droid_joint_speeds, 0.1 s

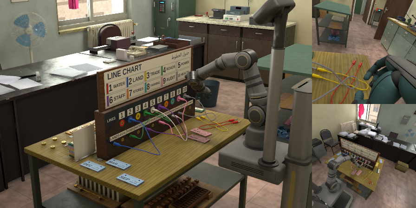R joints 6 14 9 108 127 -69 -22, 472 -135 207, 42 -26 -87, -52 -85 0, 14, tips 14 21 90, 14 58 91, 6 37 62. Torso joints 553. Base. Camera -716 1775 942, 59 -74 -32, -79 -62 -1

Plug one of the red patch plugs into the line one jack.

[0.01, 0.00, 0.00, 0.00, 0.00, 0.01, -0.01, 0.82, 0.000, 0.000, 0.000, 0.000, 0.000, 0.000, 0.000, 0.000, 0.000, 0.000, -0.017, -0.284, 0.00]
